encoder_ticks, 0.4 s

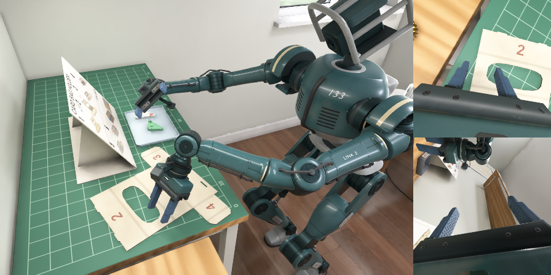R joints 58 44 -43 65 -17 63 135, 608 -215 229, 27 92 29, -77 2 64, 100. L joints 78 1 -59 48 -145 85 53, 693 65 60, 49 13 -86, 26 -97 0, 52. Torso joints 264. Base. Camera 818 569 698, -37 -71 -60, -89 45 3
2706,2545,1562,2783,1856,2769,3580,100,2930,2054,1372,2592,396,3014,2655,52,264,0,0,2048

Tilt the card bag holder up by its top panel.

2705,2545,1562,2783,1856,2769,3579,100,2911,2066,1296,2590,436,2956,2689,52,265,0,0,2048
